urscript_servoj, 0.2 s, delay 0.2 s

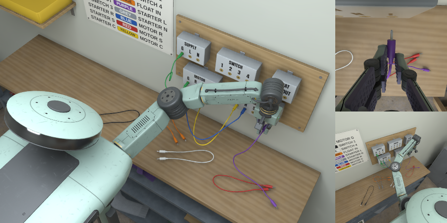R joints 9 108 74 62 -90 -110 -73, 709 -399 257, 15 0 -99, 1 -100 0, 11. Torso joints 621. Base. Camera -202 -593 1410, 52 37 -77, 56 -83 -1
servoj([0.1616, 1.8811, 1.2846, 1.0806, -1.5702, -1.9213, -1.2711])
rq_move(232)
set_torso([0.621])
set_base([0.000, 0.000, 0.0000])

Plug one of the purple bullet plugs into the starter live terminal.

servoj([0.1626, 1.8798, 1.2865, 1.0715, -1.5610, -1.9156, -1.2610])
rq_move(255)
